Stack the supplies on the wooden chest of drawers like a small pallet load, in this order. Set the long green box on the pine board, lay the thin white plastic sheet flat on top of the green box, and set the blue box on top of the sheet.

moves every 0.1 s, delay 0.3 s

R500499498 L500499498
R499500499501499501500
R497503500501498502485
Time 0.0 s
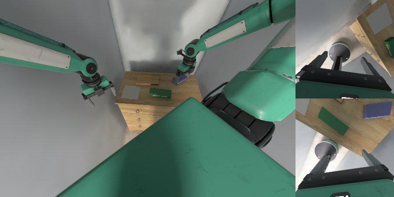C554 R559620376500600499579500561110e610502329 L443610326500600500579500561110e415490264

R493508503502495503500
R489514506504492505500
R484518509505488508500
R481519511506486510500
R479519512507485511500
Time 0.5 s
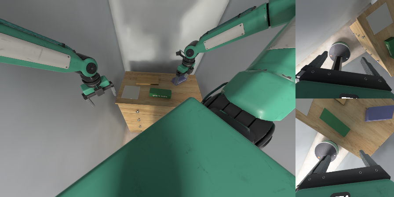C554 R557623377497600501576502565095e611504330 L443610326500600500579500561110e415490264

R478519513507485511500
R477518513507486510500e511541509
R477518513507486510500e510544508
R477518512506485511500e512550505
R477517512506485511500
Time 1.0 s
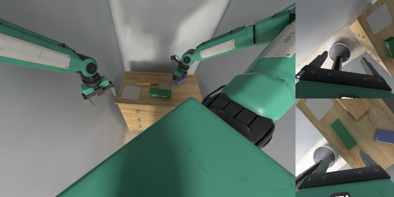C554 R547634384477597509556506583095e618521334 L443610326500600500579500561110e415490264

R477519512507485511500
R477521512507485511500
R480529511506487509500
R483540510505489508500
R486546506504492506500
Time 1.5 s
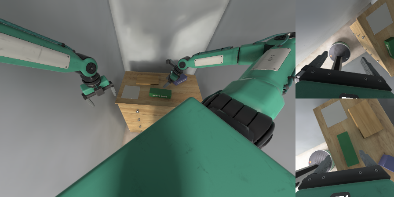C554 R534644392456589510530505595095e623547336 L443610325500600500579500561110e415490264

R490543503503495503500
R494532501502498501500
R496521500501499501500
R498510499
hold
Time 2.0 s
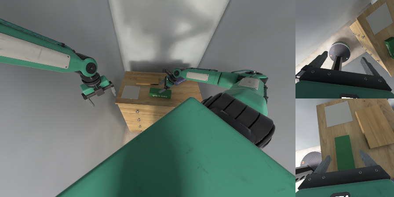C554 R526665396445583507514501599095e621585332 L442610325500600500579500561110e415490263

hold
hold
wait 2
R500497497
hold
R501498498
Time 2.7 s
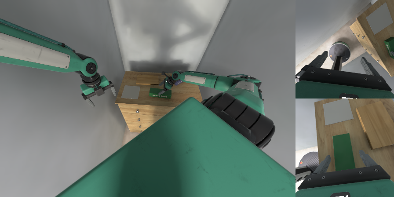C554 R526670396444583507514500599095e619591331 L443610325500600500579500561110e415490264

hold
hold
R499501498
R498505496501501500500
R498513496
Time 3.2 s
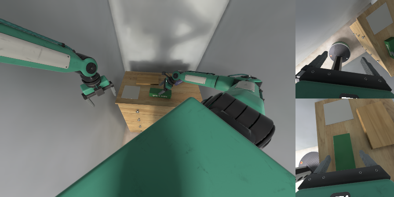C554 R526669396444583508514500599095e620590331 L443610325500600500579500561110e415490264

R499519497
R500522498
R500521499
R500515499
R500509499500500500473
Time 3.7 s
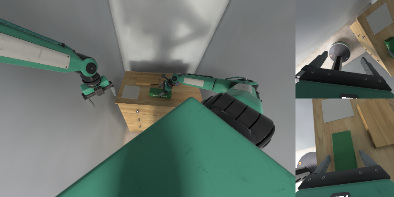C554 R526676396444582508514500599095e618594330 L443610325500600500579500561110e415490264

R500504499
hold
R500500498
hold
hold
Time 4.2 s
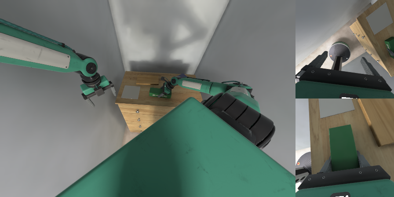C554 R526682396444582508514500599070e616600329 L443610325500600500579500561110e415490264

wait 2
R500494498
R500487498
R499473500
R496464504
R487466518500499500500
R478477533500498500500
R472489543500497500500
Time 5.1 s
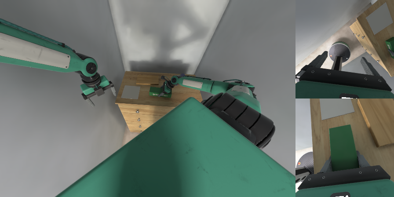C554 R525678395444582508514500599069e617596329 L443610325500600499579500561110e415490263

R470495547500497500500
R470498546500498500500
R471498545501498500500
R471497545501497500500
R471498544
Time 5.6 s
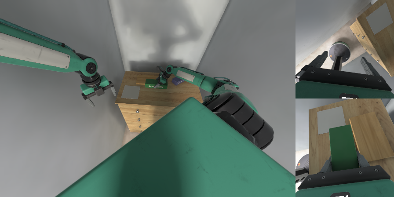C554 R514668413444583506511500599069e603604339 L443610326500600500579500561110e415490263

R474501539501498500500
R480505530
R489508516501499500500
R497509504
R502506498
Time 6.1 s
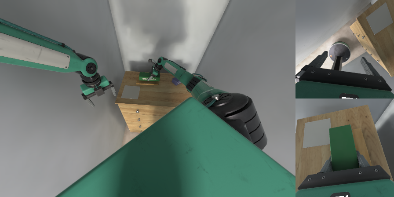C554 R499669437443582503506500600069e571608352 L443610325500600500579500561110e415489263

hold
hold
hold
hold
hold
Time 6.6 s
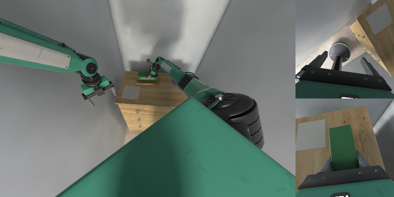C554 R496672442443582503505500600069e562608355 L443609325500600500579500561110e415489263

R500500498
R501503497
R501507497
R500509498
R499507498
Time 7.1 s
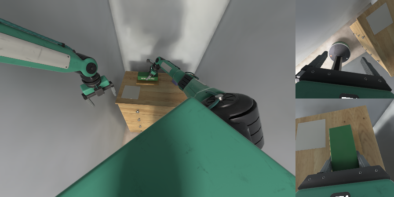C554 R496673442443582503505500600069e562608355 L443610325500600499579500561110e415489263

R500505498500500500526
hold
hold
hold
hold
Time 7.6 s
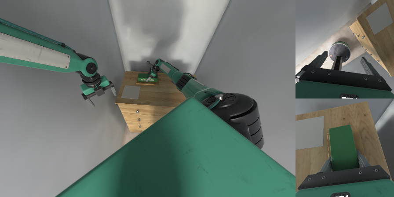C554 R496678442443582503505500600082e559608355 L443610325500600500579500561110e415489263

hold
hold
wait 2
R500498497
hold
R499498497
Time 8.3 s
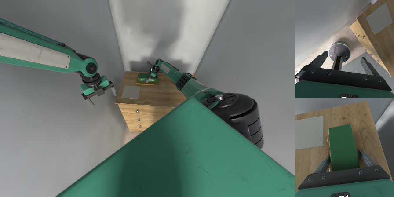C554 R497678442443582503505500600095e559609355 L443610325500600500579500561110e415489263

hold
hold
hold
R502494498
R504487497
R507477497e514492502
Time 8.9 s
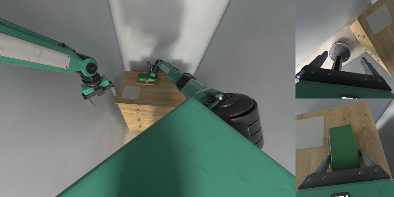C554 R496678442443582503505500600095e559609355 L443610325500600500579500561110e415489263

R508469497501500499460
R504467493504500497460
R496473486507500494460
R484487480510499491460
R474499475512499490460
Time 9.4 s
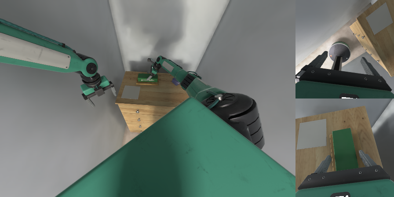C554 R499668441444583504505499600082e566607355 L443610325500600500579500561110e415489263

R468505472513499489467
R467506471514499489500
R467505471514498489500
R467505471514498488500
R467505471514499488500
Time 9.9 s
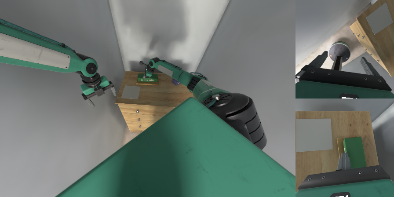C554 R488665430459589521502477597000e576607352 L443610325500600500579500561110e415490263

R467505471514499489500
R467504472514499489500
R468504473513499489500
R472507475511499490500
R477511478509499492500
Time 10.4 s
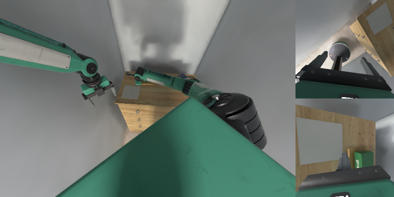C554 R471669415477587543492454588000e569612351 L443610325500600500579500561110e415490264

R484510485506500495500
R491507490503500497500
R496503495
hold
hold
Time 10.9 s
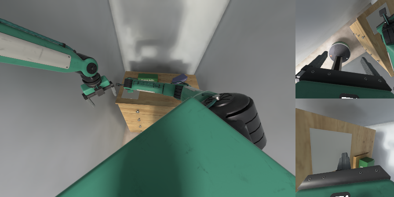C554 R459673405488581557484442580000e555619348 L443610325500600500579500561110e416490264

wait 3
R500499499
hold
R500499499
R500499499
hold
R500500498
R500504498
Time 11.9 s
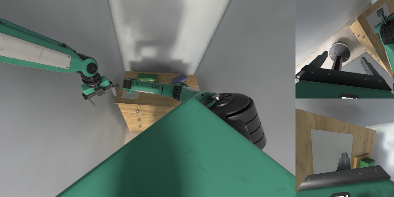C554 R458674405489581557484441579000e554620348 L443610325500600500579500561110e416490264

R500508499
R500512499
R501514499
R500514498
R500513499
R500512499
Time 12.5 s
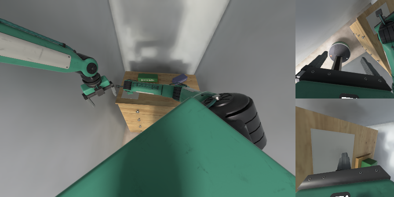C554 R458678405489581557484442580000e553621347 L443610325500600500579500561110e416490264

R500509499
hold
R501504498500500500500
hold
hold
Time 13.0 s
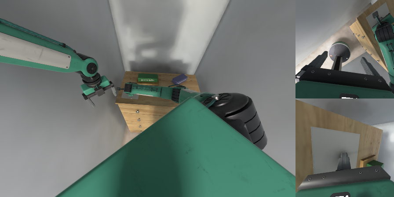C554 R458684406488581558484441579000e552623345 L443610326500600500579500561110e416490264

R502503493
R503503488
R506503478
R510502469499502499500e511504495
R512502462e513505494
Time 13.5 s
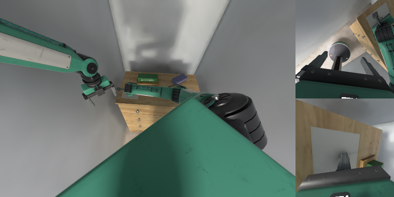C554 R458684405488580558484441579000e552623345 L443610326500600500579500561110e416490264

R512503460499502500500
R511503461499502500500
R510503465500502499500
R508503474499502499500
R505503483
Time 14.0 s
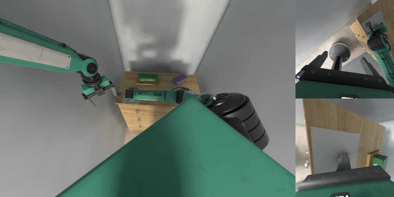C554 R463684390489580558486441579000e559625342 L443610326500600500579500561110e416490264

R503503491
hold
R501503497
hold
R501502497
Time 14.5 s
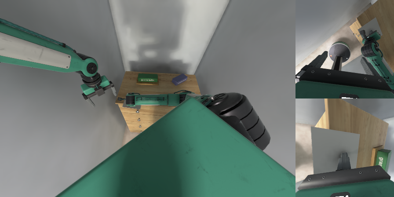C554 R466684380491580559488441580000e563628339 L443610326500600500579500561110e416490264

R501497497500500499500
R501491496501500500500
R502483493505501501500
R506480486510501501500
R510486477515501501500
R512493470518501502500
R513495467519501502500
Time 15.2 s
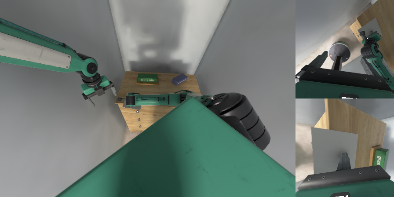C554 R467681378491579561489438578000e564627339 L443610326500600499579500561110e416490264

R513496467519501502500e506510485
R513496467520501502500e504510485
R513496467520501502534e502512484
R512497468519501503500e501513483
R511500471519501503500e498512483
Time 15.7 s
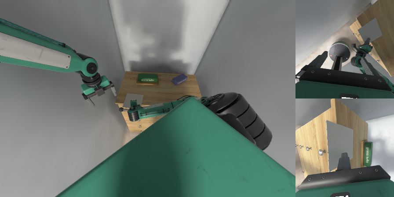C554 R473677364490556582492417556000e569632332 L443610326500600500579500561110e415490264

R508508478520501502500e493512484
R504516487520501502500e488512486
R501519493517500501500
R500517496514500501500
R500512497510500501500
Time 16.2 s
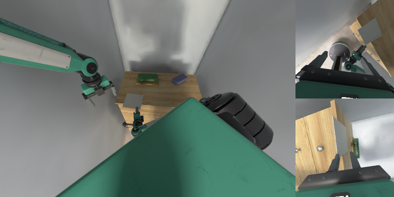C554 R479677349489524597498403523034e570638323 L443610326500600500579500561110e415490264

R500507497506500501500
R501502498503500500500
hold
R500499499
hold
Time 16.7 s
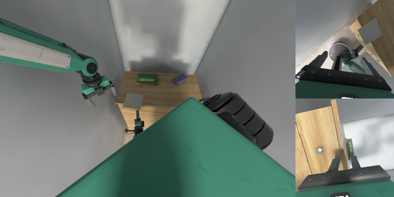C554 R479685347489500599500400500034e564642318 L443610326500600500579500561110e416490264

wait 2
R499499502
R499499507
R499499515
R498499521
R497499524
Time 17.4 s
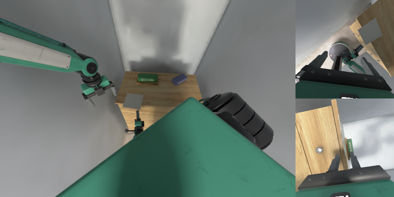C554 R479685348489500599500400500034e564642318 L443610326500600500579500561110e416490264

R498499522
R499499516
R499499509500500500466
R499499504
hold
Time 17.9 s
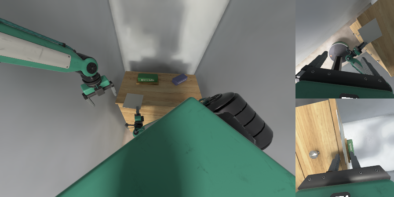C554 R478685359489500599500400500034e564640322 L443610326500600500579500561110e416490264

hold
R500499499
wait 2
R500493499
R500486498e501495507
R499476498
R500466499
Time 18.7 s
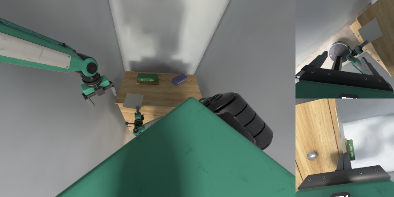C554 R478685362489500599500400500000e564640323 L443610326500600500579500561110e416490264

R502456503
R504451508
R510457520499499500500e519478522
R517469532e524473523
R523482542499498501500e526473520
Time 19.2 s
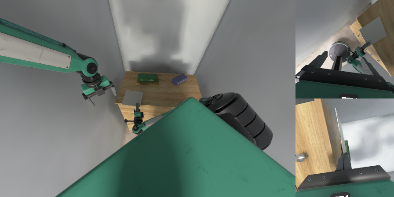C554 R478672362489500599500400500000e568636328 L443610326500600500579500561110e416490264

R525492545498498501500e527474516
R525495546498498500500e525474514
R525495546498499500500e522474513
R525496546497499500500e521474511
R525495546497498501500e519475510
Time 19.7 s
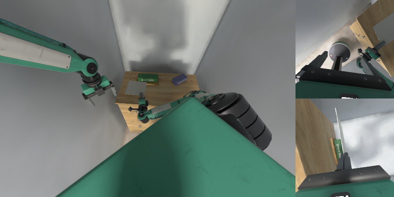C554 R487658380486503599500400504000e581623338 L443610326500600499579500561110e415490264

R525495546498498501500e517476509
R525496545498498500500
R525495546497498500500
R524496544
R520502536498499500500
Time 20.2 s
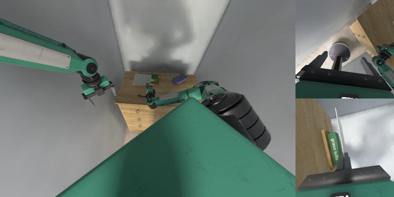C554 R500656405483508598501400508000e592609343 L443610326500600500579500561110e415490264

R515508526
R508511513499499500500
R502511502
R499506498
hold
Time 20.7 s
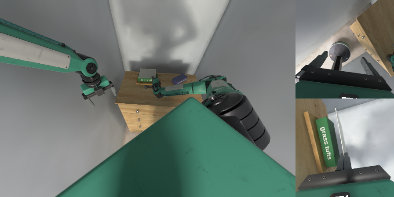C554 R511657427481512597500401512000e596602345 L443610325500600500579500561110e415490263

hold
hold
R501501498
R500504498
R500508498e494503502
R500509498
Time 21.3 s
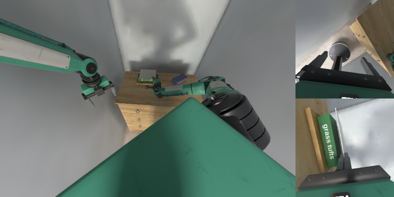C554 R512661428480512597500401513000e596603345 L443610325500600500579500561110e415490264

R499507499
R499506498500500500540
R500503498500500500540
R500500498500500500540
R500498499500500500533
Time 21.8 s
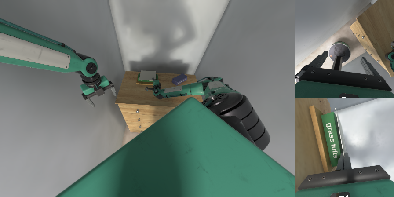C554 R512665428480512597500401513000e594605345 L443610325500600500579500561110e415490263

hold
hold
hold
hold
R501499493
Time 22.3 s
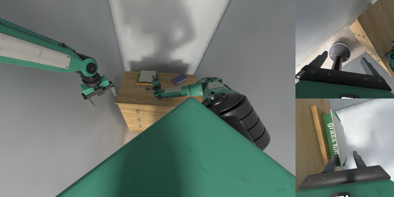C554 R512666428480512597500401513055e593605345 L443610325500600500579500561110e415490263

R502499486
R504499475
R507498468
R512494469496499498500
R518490478492499495540
R522488494488498493500
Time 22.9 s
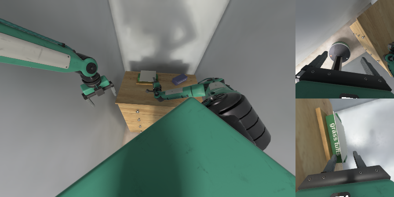C554 R513666421480513597500401513055e596605344 L443610325500600499579500561110e415490263

R523489506485497492500
R525492512483497491500
R527497512483497491500
R529500513484497491500
R529502512484497491500
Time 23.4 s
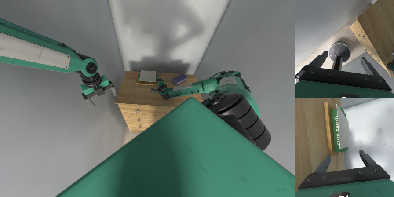C554 R524662416480533592489406532095e607592343 L443610326500600500579500561110e415490264

R529502512484497491500
R530502512483497491500
R530501512483497491500
R530501512484498491500
R530501512484498491500
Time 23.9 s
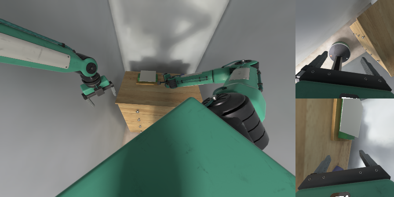C554 R539663424483562576471423557095e614577343 L443610325500600500579500561110e415490264

R530502511484497491500
R530501510483497491500
R530501510483497491500
R530500510483497491500
R530500510484497491500e485504512
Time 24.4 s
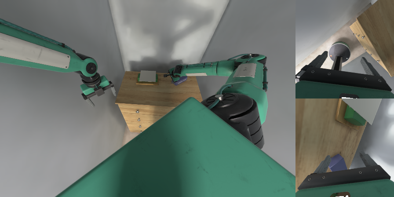C554 R555665431492584554457449574095e615570343 L443610325500600500579500561110e415490263

R530500510484497491500
R530500510484497491500
R529503509485497492500
R527505509488498493500
R520505507492498495500
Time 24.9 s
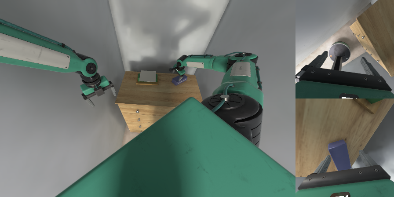C554 R571666438505596526447481583095e610571348 L442610325500600500579500561110e415490263

R512503504496499497500
R506501501498500498500
hold
hold
hold
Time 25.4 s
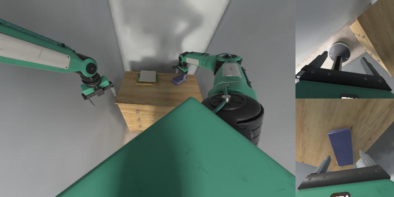C554 R582668442513599510444500583095e600577353 L443610325500600499579500561110e415490263

hold
hold
R500502498
R500507497501501500500
R500515497
R500521498500501500500
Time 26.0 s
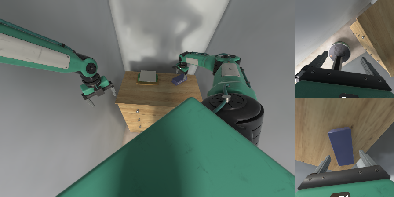C554 R582669442514599509444500583095e599577354 L443610325500600500579500561110e415490263

R500523499
R500523498
R500516498
R500509498501500500473
R500503498
